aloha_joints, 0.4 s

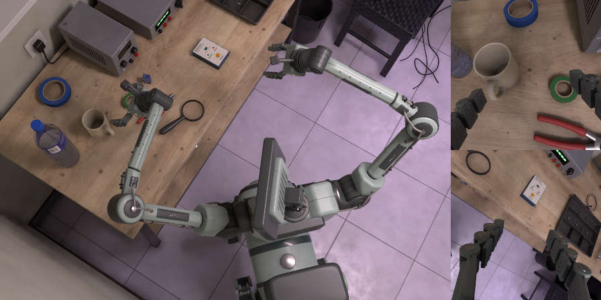R joints 163 28 -119 91 -42 69 163, 501 -26 302, 50 33 -80, 85 -39 37, 66. L joints -13 126 28 107 -96 88 88, 534 477 136, 37 58 -73, 84 -54 0, 116. Torso joints 241. Camera -181 303 1665, 30 -9 -95, -23 -97 2
[-0.223, 2.198, 0.491, 1.871, -1.679, 1.544, 1.537, 1.00, 2.847, 0.492, -2.069, 1.595, -0.732, 1.208, 2.853, 0.57, 0.241]

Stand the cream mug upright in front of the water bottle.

[-0.218, 2.187, 0.436, 1.855, -1.709, 1.587, 1.616, 1.00, 2.848, 0.492, -2.069, 1.594, -0.731, 1.208, 2.853, 0.57, 0.241]
